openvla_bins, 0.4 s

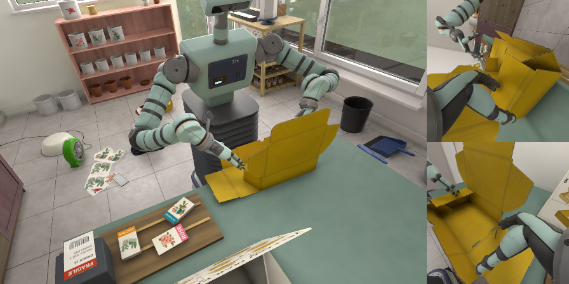R 61 51 877, 37 29 88, 69 55 -47, 81, tips 13 -11 103, 17 89 104, 3 90 105. L 327 -7 937, 28 94 18, 89 -33 31, 62, tips 13 -2 105, 18 -76 105, 4 -76 105. Base. Camera 1467, -9 -79 -60

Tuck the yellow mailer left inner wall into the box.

153 105 154 112 90 164 255 128 128 128 128 128 128 128 128 128 128 128 128 128 128 128 187 128 128 128 128 128 128 128 128 128 128 128 128
